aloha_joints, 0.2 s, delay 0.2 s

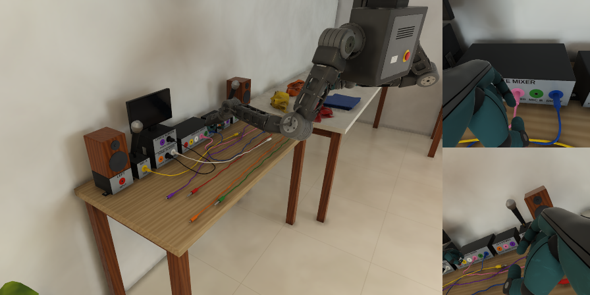R joints -33 46 -12 134 67 -14 27, 345 -98 248, 8 89 -44, 99 -2 15, 9, tips 18 30 106, 18 64 108, 7 43 75, -10 40 66. L joints -2 27 2 93 21 -48 50, 561 397 99, 29 -37 -88, -78 -63 1, 8, tips 17 -30 107, 18 -64 108, 6 -43 74, -10 -40 66. Torso joints 492. Base. Camera -558 1273 726, 69 -56 -46, -64 -77 -1
[-0.027, 0.471, 0.043, 1.631, 0.375, -0.844, 0.875, 0.09, 0.017, -0.030, 0.107, 0.018, -0.064, 0.108, 0.006, -0.043, 0.074, -0.010, -0.040, 0.066, -0.568, 0.809, -0.217, 2.339, 1.169, -0.250, 0.464, 0.09, 0.018, 0.030, 0.106, 0.018, 0.064, 0.108, 0.007, 0.043, 0.075, -0.010, 0.040, 0.066, 0.492, 0.000, 0.000, 0.000]

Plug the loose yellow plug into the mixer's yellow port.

[0.135, 0.549, -0.229, 1.472, 0.778, -0.741, 0.434, 0.09, 0.017, -0.030, 0.107, 0.017, -0.064, 0.108, 0.006, -0.044, 0.074, -0.010, -0.041, 0.065, -0.569, 0.808, -0.215, 2.340, 1.167, -0.252, 0.466, 0.09, 0.018, 0.030, 0.106, 0.017, 0.064, 0.108, 0.007, 0.043, 0.075, -0.010, 0.040, 0.066, 0.492, 0.000, 0.000, 0.000]
